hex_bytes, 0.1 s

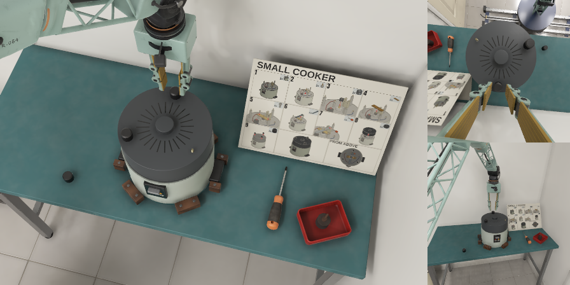R -102 1095 702, 0 100 0, -96 0 28, 43. Base. Camera 2141, 0 90 44, 100 0 0

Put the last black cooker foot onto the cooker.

87B8BE7808027F7679BD4800800800
